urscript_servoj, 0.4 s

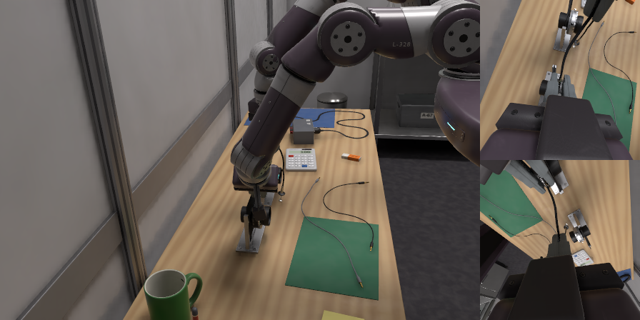R joints -21 57 0 77 -6 49 -43, 527 -30 205, -3 -9 -99, 93 -38 0, 3. L joints 3 68 9 74 -115 -49 36, 550 63 130, 7 -69 -72, -100 -6 -4, 12. Torso joints 828. Base. Camera 397 925 632, 20 -88 -43, -98 -20 -5
servoj([-0.3633, 0.9962, 0.0050, 1.3441, -0.1020, 0.8610, -0.7507]) # right
rq_move(247) # right
servoj([0.0561, 1.1842, 0.1541, 1.2969, -2.0047, -0.8620, 0.6279]) # left
rq_move(223) # left
set_torso([0.828])
set_base([0.000, 0.000, 0.0000])

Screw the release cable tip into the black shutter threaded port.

servoj([-0.3630, 0.9988, 0.0044, 1.3415, -0.1020, 0.8617, -0.7512]) # right
rq_move(255) # right
servoj([-0.0318, 0.8532, 0.5886, 1.5638, -0.8080, -0.7734, -0.2133]) # left
set_base([0.000, 0.000, -0.0004])
